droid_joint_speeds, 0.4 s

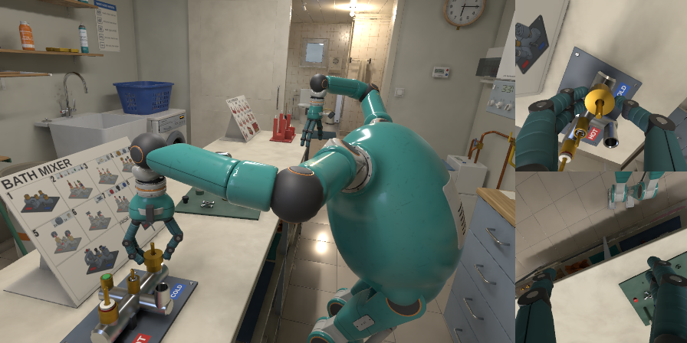R joints 138 93 -81 130 123 -96 -20, 345 -239 201, 0 -1 -100, 4 100 -1, 126, tips 0 -75 146, 12 74 147, -12 74 147. L joints 143 129 -115 96 -86 95 -142, 333 615 94, 2 2 -100, -72 -70 -2, 37, tips 0 27 145, 12 -27 147, -12 -27 146. Torso joints 402. Base. Camera -169 1000 501, 51 -80 -33, -84 -55 5

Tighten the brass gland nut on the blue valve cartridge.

[0.00, 0.00, 0.00, 0.00, 0.00, 0.00, 0.00, 0.00, 0.000, 0.000, 0.000, 0.000, 0.000, 0.000, 0.000, 0.000, 0.000, -0.08, -0.06, 0.03, -0.02, 0.02, -0.01, 2.16, 0.66, 0.000, 0.005, 0.000, 0.000, -0.005, 0.000, 0.000, -0.002, 0.000, 0.000, 0.000, 0.000, 0.000]
